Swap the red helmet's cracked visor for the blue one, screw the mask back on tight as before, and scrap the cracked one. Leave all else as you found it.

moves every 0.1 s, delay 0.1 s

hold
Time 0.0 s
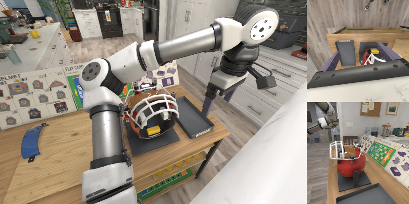C541 R550576321500600500418500443110e465548319 E464541

E508501
E526504
E542507
E543507
hold
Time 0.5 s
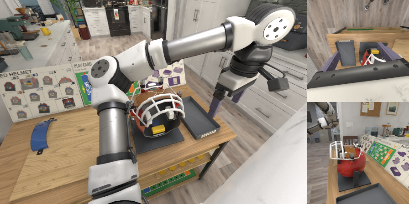C542 R557575317500600500414500449110e473548321 E469542

hold
hold
hold
hold
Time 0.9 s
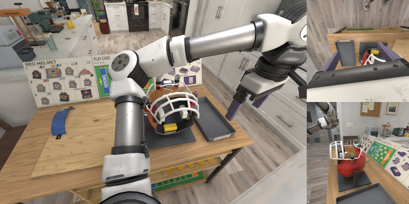C543 R566575311500600500409500458110e483547323 E475543

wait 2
R500498500
R500492500e500492500
R500484500e500483500
R500477500e500477500
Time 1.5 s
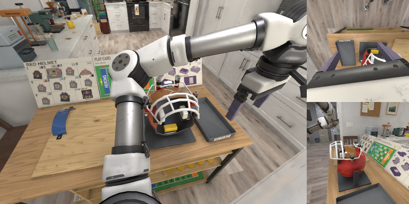C543 R566574310500600500409500458110e483548323 E475543

R500474500e501476499
R500474500e501477499
R500478500e500479500
R500485500e499482501
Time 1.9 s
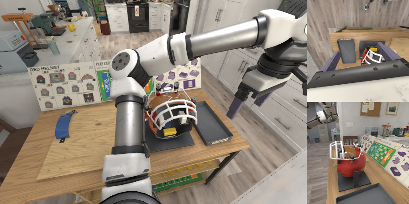C543 R566573311500600500409500458110e483547323 E475543

Re499489501
hold
hold
R500499500
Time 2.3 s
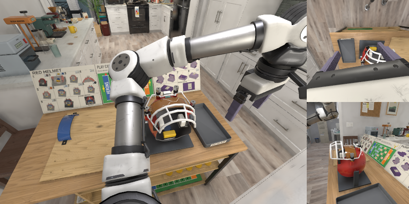C543 R566575311500600500409500458110e483547323 E475543

hold
B500501500
B503505498
B509513495
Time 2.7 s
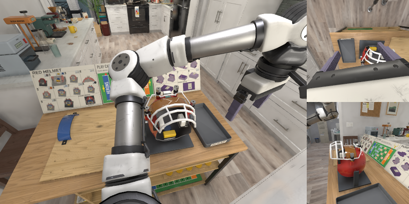C543 R566575311500600500409500458110e482547323 E475543

B516522492
B521529489
B524535487
B526538486
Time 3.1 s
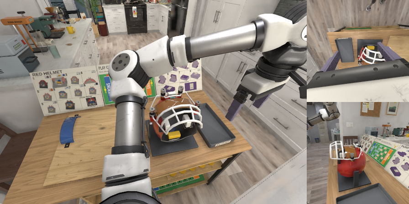C543 R566575311500600500409500458110e484547323 E475543

B526538486
B525536486
B523532488
B519526490
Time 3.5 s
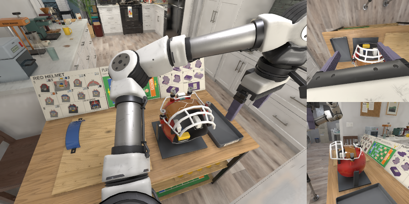C543 R566575311500600500409500458110e484547323 E475543

B513518493
B506510496
hold
hold
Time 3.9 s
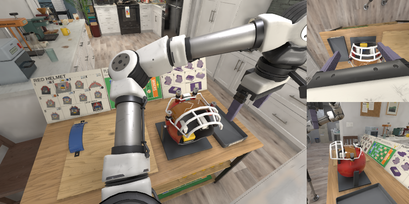C543 R566575311500600500409500458110e483547323 E475543

hold
hold
hold
hold
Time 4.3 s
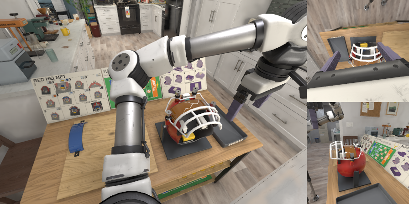C543 R566575311500600500409500458110e483547323 E475543

R499500501500501500460
R492500505500504500460
R483500510500509500460e481499497
R471500518500515500500e468498494
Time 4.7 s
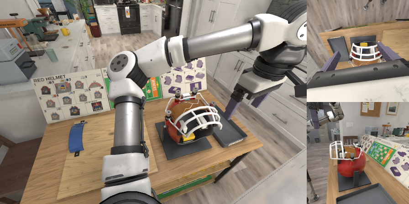C543 R564575312500600500408500462110e481548323 E475543

R461500524500520500500e459499491
R453500529500524500460e454502489
R450500531500526500460e453499484
R449502531500527501465e454499481
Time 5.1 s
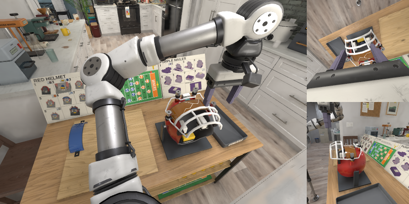C543 R548575322501600500400501491070e466548320 E475543

R450505531500526501500e458502481
R453514530500525501500e461504481
R456525528500523500500e463505480
R463532523501520500500e469508482
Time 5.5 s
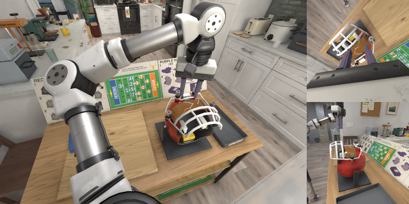C543 R528579335500600500404500527037e448549312 E475543

R470534518501516500500e476516489
R479528513500511501500
R487519509500507501500
R494509504
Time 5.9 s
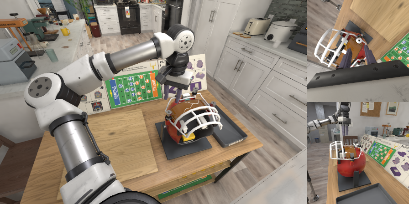C543 R517592342500600500412500547037e437554307 E475543

hold
R500500500500500500500
hold
R500501500500501500500
R500507499500506500500
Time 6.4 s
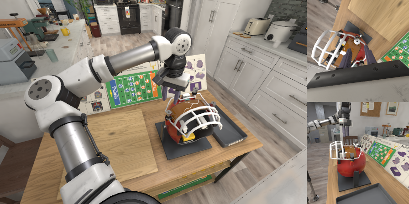C543 R516593342500600500412500548037e436556307 E475543

R501515499500511500500
R502525499500516500500
R502531499500518500500
R501529499500513500500
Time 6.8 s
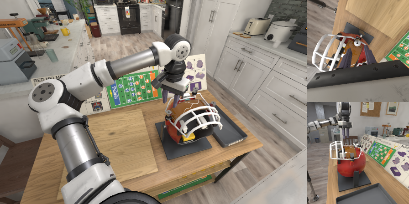C543 R516599342500600500420500560037e435560308 E475543

R500523500
R500518500
R500515500
R500509500
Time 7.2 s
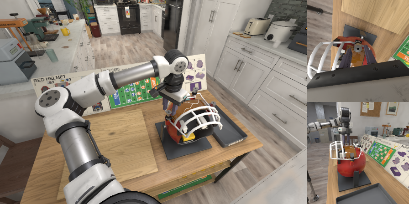C543 R516609342500600500428500569037e434566309 E475543

hold
hold
hold
R499499500500513500496
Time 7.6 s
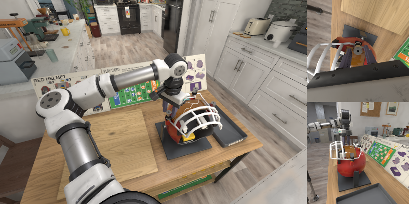C543 R516611342500600500427500569037e434568309 E475543

R499499499500523500463
R499500499500519500500
R500500500
hold
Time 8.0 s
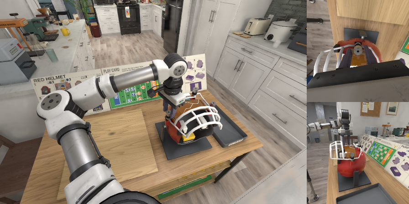C543 R516611342500600500445500584037e434569309 E475543

hold
hold
hold
hold
R500500500500496500500
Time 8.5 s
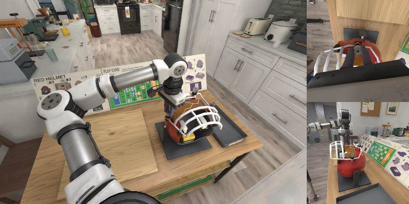C543 R516611342500600500445500583022e434569309 E475543

R500500500500476500500
R500500500500454500500
R500500500500442500500
R500500500500440500500
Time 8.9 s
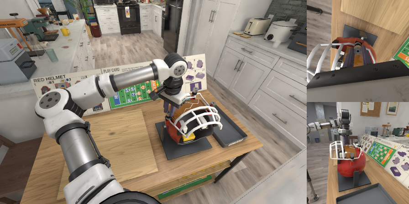C543 R516611342500600500421500561022e434567308 E475543

R500500500501440500500
R500500500501440500500
R500500500500439500500
R500500500500439500500
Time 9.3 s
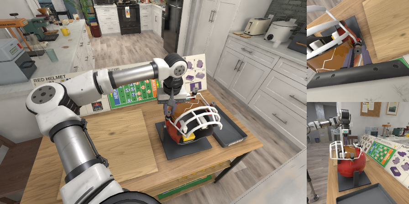C543 R516611342500600500402500480022e433560307 E475543

R500500500500440500500
R500500500501440500500
R500499500501440500500e501486495
R500499500500440499500e500496498
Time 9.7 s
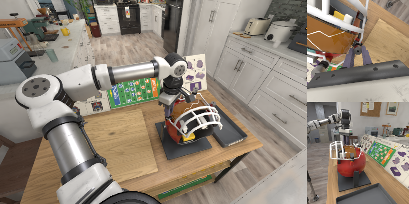C543 R516611342500600500451500413022e434553305 E475543

R501499500500439499500e499497498
R501499500501439500500e500502501
R501499500501440500500
R500499500501440500500e499504501
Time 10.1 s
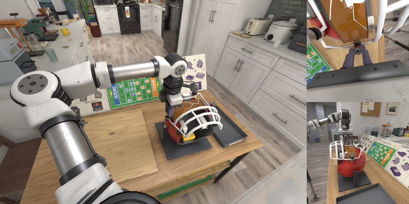C543 R516611342500600500535500407022e434551304 E475543

R500499500501440500500
R500499500501440500500e499502500
R500499500501439500500e499501500
R500499500501439500500
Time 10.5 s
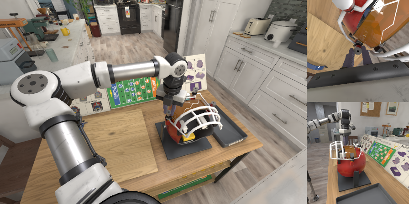C543 R516611342500600500594500466022e434551304 E475543

R500499500501440500500e500499500
R500499500501440500500
R500499500500440499500e500503501
R500499500500439499510e500501500
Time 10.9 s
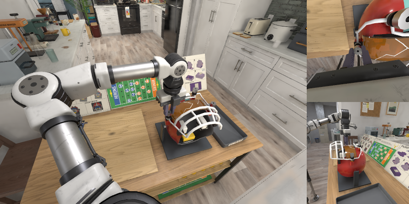C543 R516611342500600500587500549022e434551304 E475543

R500499500500439500509
R500499500501443500500
R500499500501464500500
R500499500500486500500
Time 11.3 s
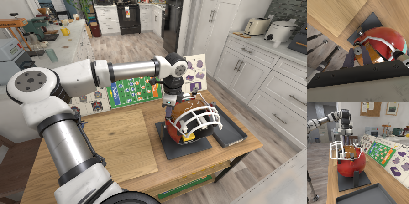C543 R516611342500600500520500598024e435547303 E475543

hold
hold
hold
hold
R500501500500524500500e497513504
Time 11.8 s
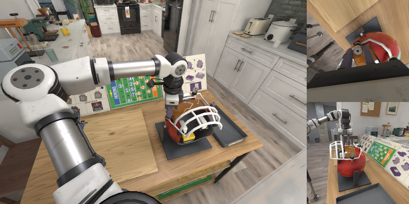C543 R516611342500600500508500600031e435546302 E475543

R500501500500548500500
R500501500500559500500
R500500500500560500500
R500500500500561500500
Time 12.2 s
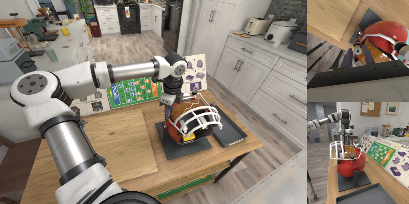C543 R516611342500600500558500582031e434552304 E475543

R500500500500560500500e499522507
R500501500500560500500
R500501500500560500500
R500500500500560501500
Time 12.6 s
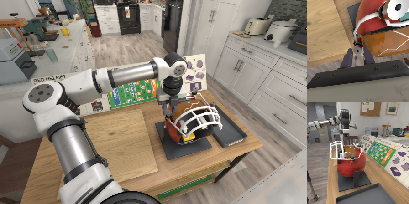C543 R516611342501600500600499509031e433560306 E475543

R500500500500560501500
R500500500500561500500
R500500500499561500500e499502500
R500500500500560500500
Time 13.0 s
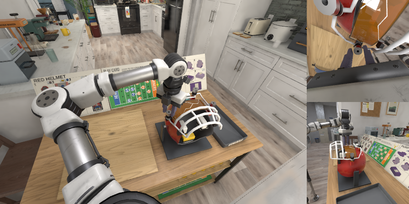C543 R516611342500600500571500430031e433566308 E475543

R500500500500560500500
R501500500500560500500e501497500
R500500500500560501500e500494499
R500500500500560501500
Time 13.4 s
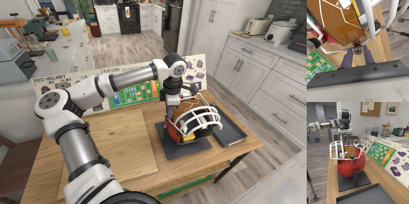C543 R516611342501600500493500400031e433566308 E475543

R500500500500561500500e500501500
R500500501500561500500e499495498
R499500500500560500500
R500500499499560500500e499502500
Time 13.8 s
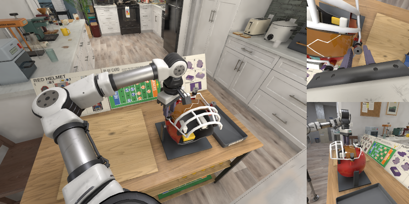C543 R516611342500600501413500450031e433566308 E475543

R500500500499560500500e500495499
R500500500500560501500
R500500500500560500469
R501500500500561500500
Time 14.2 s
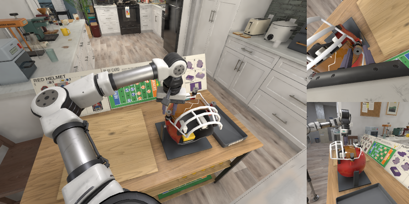C543 R516611342500600500403500522031e433565308 E475543

R500500500500557500500
R500501500500536500500
R500500500500514500500
hold
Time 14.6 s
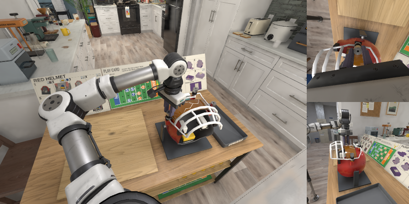C543 R516611342500600500443500582024e434570309 E475543

hold
hold
hold
R500500499500476500500
R500500499500452500500
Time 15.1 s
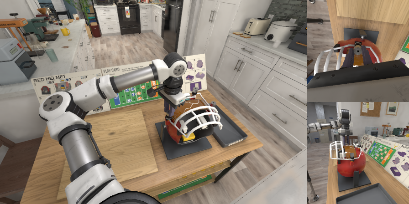C543 R516611342500600500443500582023e434570309 E475543

R500500499500441500500
R500500499500440500500
R500500499500439500500
R500500500500439500500
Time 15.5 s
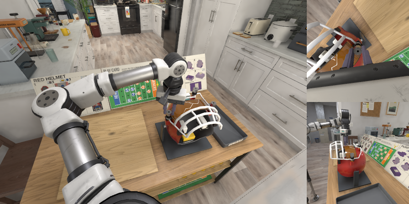C543 R516611342500600500401500512023e433565308 E475543

R500500500500440500500
R500500500500440500500
R500500500500440500500
R500500500500440500500
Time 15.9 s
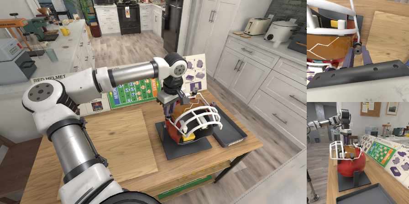C543 R516611342500600500426500433023e434559306 E475543

R500500500501440500500
R500500500501439500500e501485495
R500500500501439500500e500497499
R500500500501440500500
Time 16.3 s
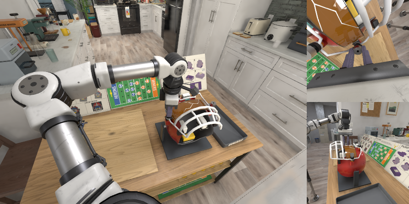C543 R516611342500600500515500401023e434552304 E475543

R500500500501440500500e499502500
R500500500501440500500
R500500500500440500500e499504501
R500500500501439500500e499502500
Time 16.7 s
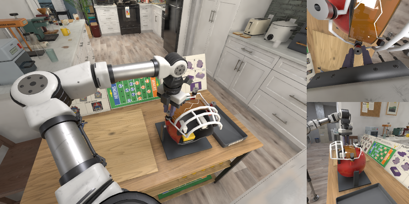C543 R516611342500600500584500446023e434551304 E475543

R500500500501439500500
R500500500500440500500e500500500
R500500500500440500500
R500500500500439499500e499504501
